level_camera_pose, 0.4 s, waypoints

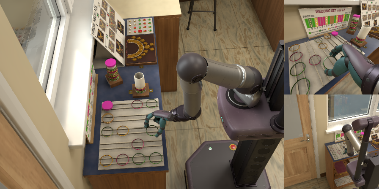R -34 1234 764, -47 82 -33, -66 -7 75, 56, tips 15 9 125, 23 79 125, 6 81 126, -10 40 62, -21 39 56. Base. Camera 1297, -5 78 62, 100 6 0
R492808441453582467434493575056t500500500i500500500m500500500r500500500l500500500 B500500500

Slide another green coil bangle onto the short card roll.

R487796466448582476449493586041t500503500i500499500m500497499
